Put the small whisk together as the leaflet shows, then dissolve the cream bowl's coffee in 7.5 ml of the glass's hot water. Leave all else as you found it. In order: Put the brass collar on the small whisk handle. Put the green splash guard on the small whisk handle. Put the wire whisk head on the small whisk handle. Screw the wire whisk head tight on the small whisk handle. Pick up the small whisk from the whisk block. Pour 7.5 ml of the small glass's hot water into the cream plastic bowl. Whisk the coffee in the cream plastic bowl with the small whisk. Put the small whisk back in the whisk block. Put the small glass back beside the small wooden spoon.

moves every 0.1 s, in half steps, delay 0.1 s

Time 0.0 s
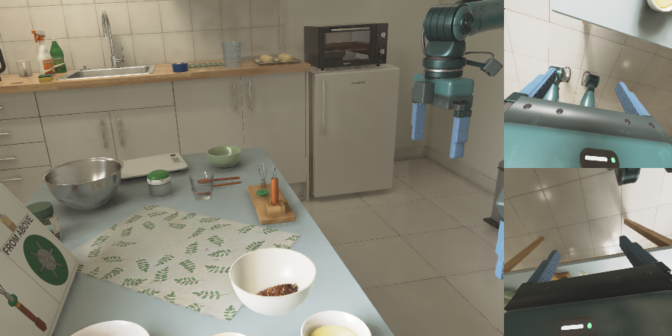C520 R585563439501600501520500402110e649505478 L577577344500600500480500598110e605533275

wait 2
R497502501499496502500
R493506503499490504500
R492508504498484506500
R489510505498478506500
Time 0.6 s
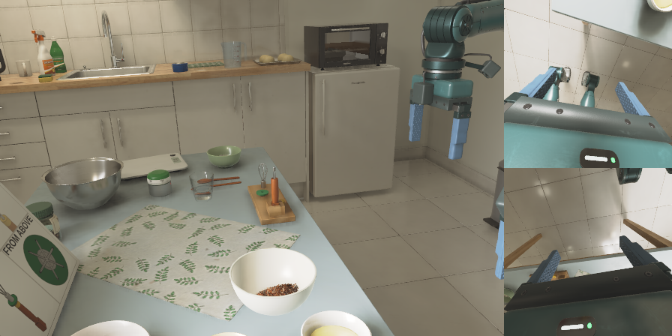C520 R583564440498600500527500404110e649506478 L577577344500600500480500598110e605533275

R485514504499470509500e502524508
R479516503498464513500e503528509
R476518500500458517500e505532511
R472520498502452518500e500536510
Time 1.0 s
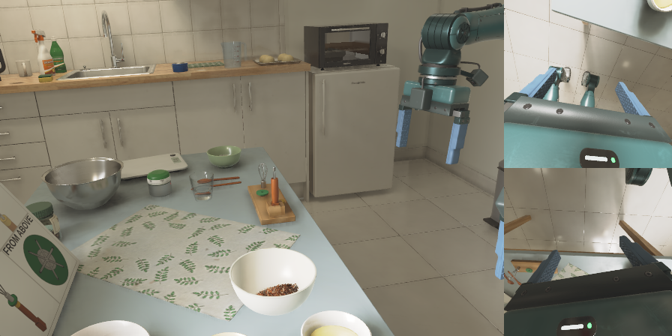C520 R579568440489599497552503415110e650512480 L577577344500600501480500598110e605533275

R470522494505446518500e496536509
R465522491507440522500e493538507
R462520484509436523500e493538507
R458518476512432525500e487538505
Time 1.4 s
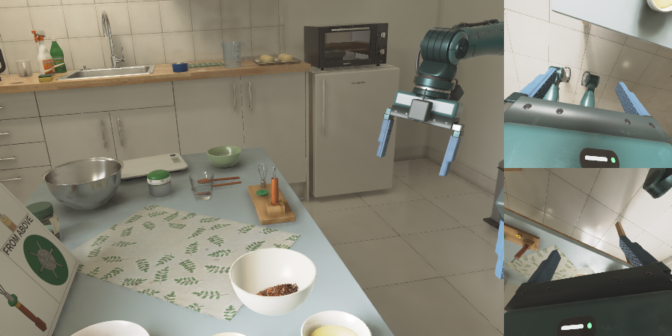C520 R572573438476597493583517447110e648520482 L577577344500600500480500598110e605533275

R455514470517426528500e481540504
R454510464520424531500e477538501
R453506459524422533500e472532498
R452502453528422534500e469526496
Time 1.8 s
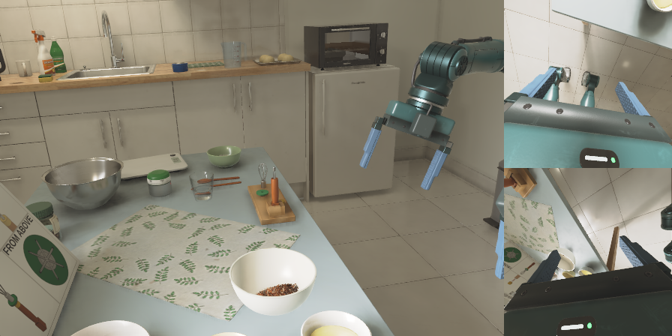C520 R561575430460591488591541505110e643529482 L577577344500600500480500598110e605533275

R454496450532424534500e466522494
R456492444534422535500
R459486443536426536500
R463482441539428539500
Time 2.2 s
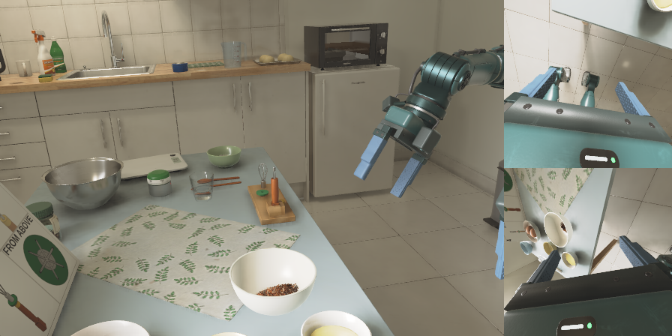C520 R551573418445582482557552563110e635534480 L577577344500600500480500598110e605533275

R468480444540432537500
R471478447540436537500e466504489
R475476447539442536500
R481476453536450532500e471492490
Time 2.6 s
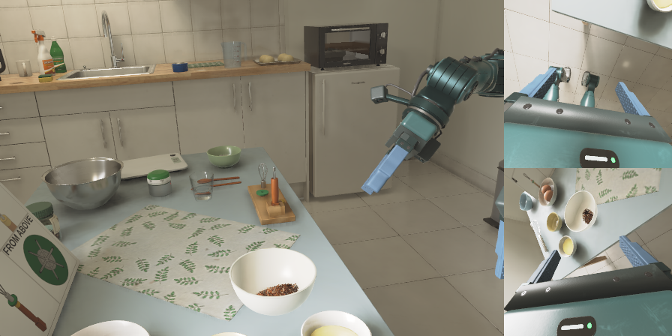C520 R545568405434571475504536593110e627536478 L577577344500600500480500598110e605532275

R485480458534456528500
R487478462530462527500
R492484468526466522500
R494486477522474517500
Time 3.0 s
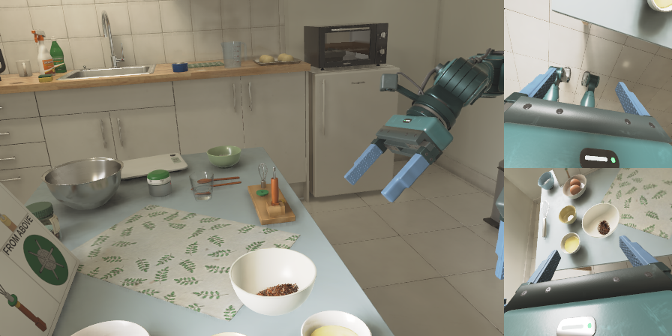C520 R542564397429564470470511595110e623536476 L577577344500600500480500598110e605532275

R494490484517482514500
R495494489510490510500
R499498494
R501500498500498500500
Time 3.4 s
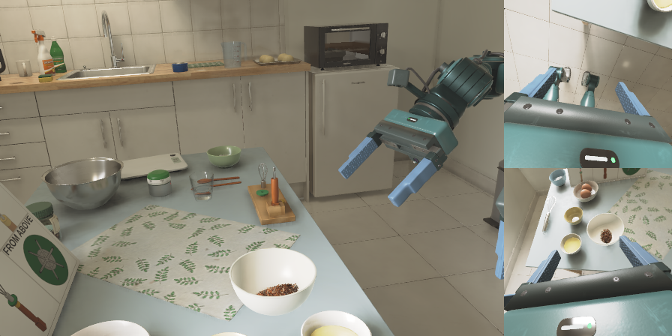C520 R541563394427562469461500592110e621536475 L577577344500600500480500598110e605532275

hold
hold
hold
R500494500 L500496500
R500482500e500482500 L500482500e500482500
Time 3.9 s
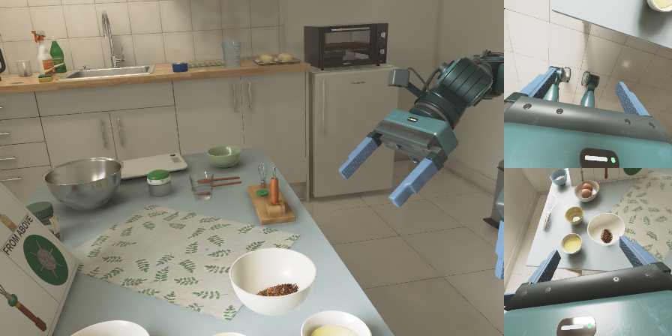C520 R541563394428562468460500592110e621536475 L577577344500600500480500598110e605532275

R500466500e500464500 L500466500e500464500
R500458500e500458500 L500458500e500458500
R500462500e500460500 L500462500e500462500
R500476500e500472500 L500474500e500472500
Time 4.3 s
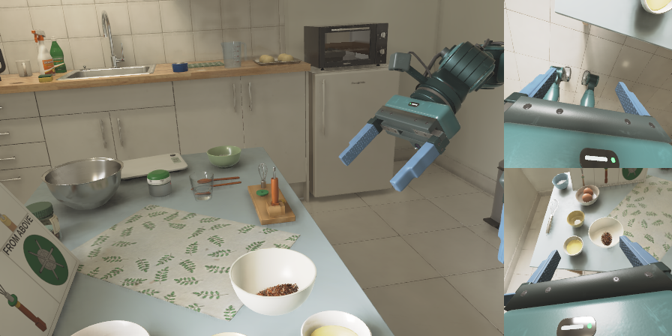C520 R541555394428562468460500592110e621528475 L577569344500600500480500598110e605524275

R500490500
hold
hold
hold
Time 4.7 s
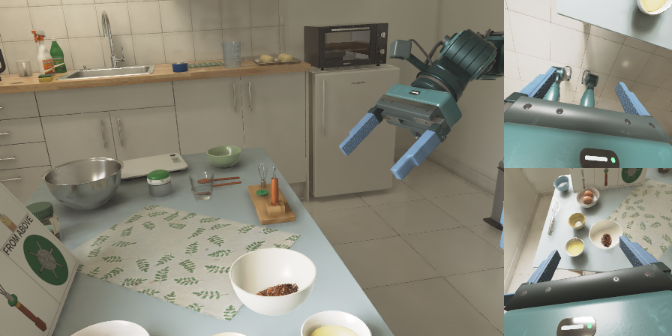C520 R541553394428562468460500592110e621526475 L577567344500600500480500598110e605522275

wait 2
B500499500
B500497500
B500495501
B500494501
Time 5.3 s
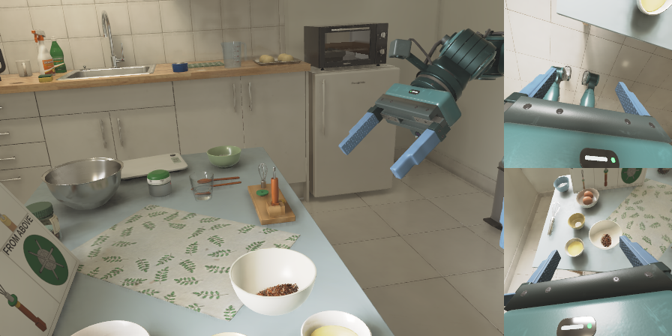C520 R541553395428562468460500592110e621526476 L577567345500600501480500598110e605522276

B500492501
B499490501
B499488501
B500487502
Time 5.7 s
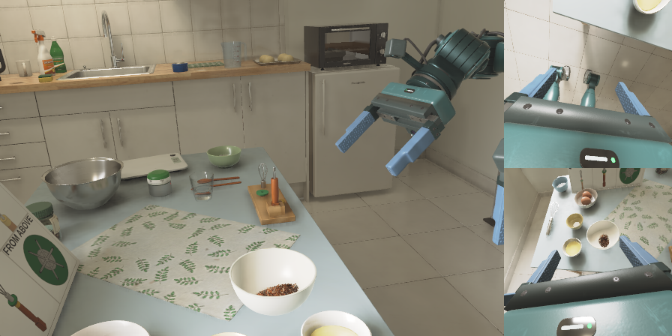C520 R540553398428562468460500592110e620526480 L576567348500600500480500598110e604522280

B500486502
B499484502
B499482502
B500481502
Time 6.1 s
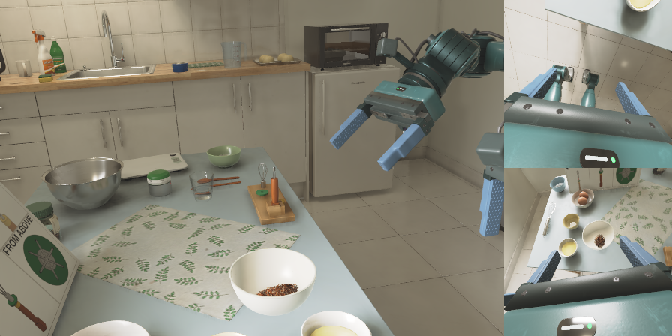C520 R539553404428562468459500591110e618526487 L575567354500600501479500598110e603522286

B500479502
B499477503
B499476503
B499475503
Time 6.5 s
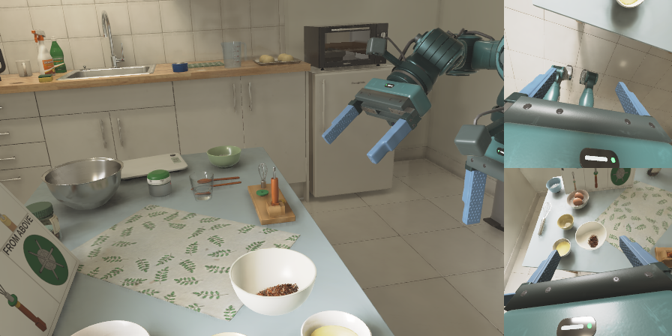C520 R537553413428562467458500591110e615526496 L574567363500600500478500598110e602522296

B499474503
B499472504
B499471504
B499470504
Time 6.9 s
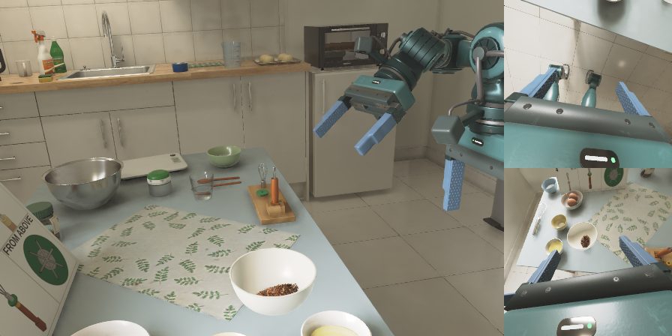C520 R534553423429562466457500590110e611526507 L571567374500600501477500597110e601522307

B499469503
B499468504
B499466504
B499466504
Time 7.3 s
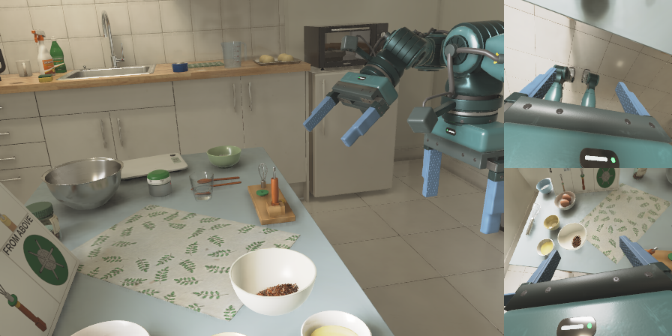C520 R531553435429562466456500590110e607526521 L569567386500600500476500597110e599522320

B499466504
B499464505
B499463505
B499462504
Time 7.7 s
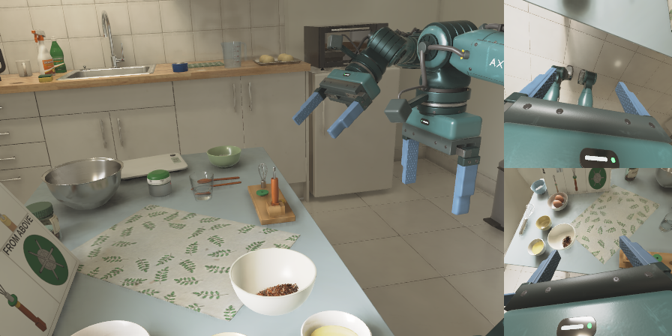C520 R527553448430562465455500589110e602526535 L566567400500600501475499597110e597522335

B499463504
B499462505
B499461505
B499461505
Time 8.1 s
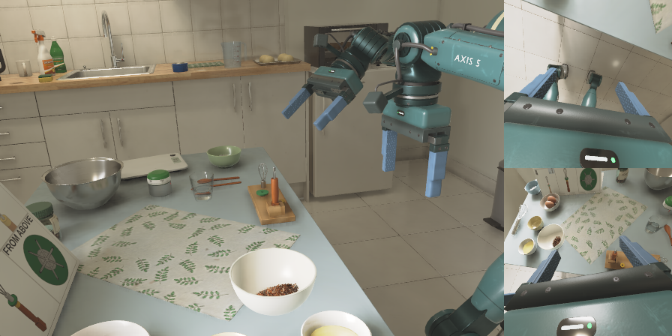C520 R523553463430562464454500589110e596526551 L562567415500600501473500596110e594522350

B498460505
B498461505
B499461504
B499460504
